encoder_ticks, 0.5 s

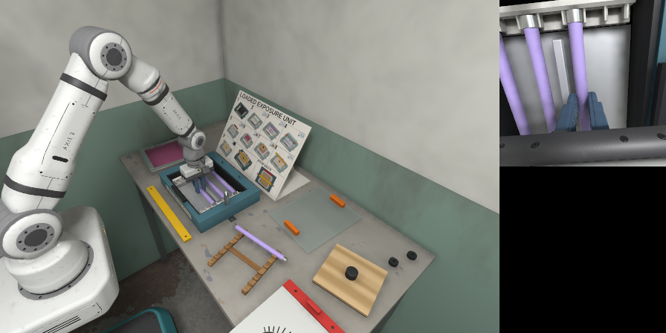R joints -21 38 114 0 27 -75, 509 176 36, 0 0 -100, -99 -11 0, 15. Torso joints 531. Base. Camera 273 -589 735, 40 68 -61, 86 -52 -1
1805,2486,3350,2049,2353,1195,15,531,0,0,2048

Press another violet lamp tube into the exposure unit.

1805,2504,3347,2051,2339,1193,0,531,0,0,2048
